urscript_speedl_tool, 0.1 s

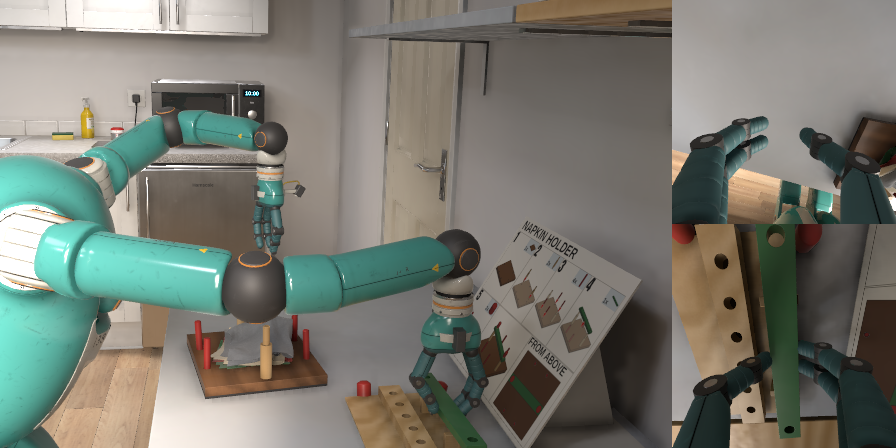R 182 512 1060, 0 100 -1, 98 0 17, 24, tips 0 -20 145, 12 21 146, -12 21 146. L -137 415 1629, -1 100 0, 44 1 -90, 34, tips 0 26 146, 12 -25 147, -12 -25 146. Base. Camera 559, 1 22 98, 100 -3 0

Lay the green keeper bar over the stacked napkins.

speedl(in_tool([0.000, -0.001, -0.037, 0.00, 0.00, 0.00]), a=5) # right
rq_move(235) # right
set_thumb([0.000, 0.000, 0.000]) # right
set_index([0.000, 0.000, 0.000]) # right
set_middle([0.000, 0.000, 0.000]) # right
speedl(in_tool([0.000, 0.000, 0.000, 0.00, 0.00, 0.00]), a=5) # left
rq_move(186) # left
set_thumb([0.000, 0.000, 0.000]) # left
set_index([0.000, 0.000, 0.000]) # left
set_middle([0.000, 0.000, 0.000]) # left
set_base([0.000, 0.000, 0.00])
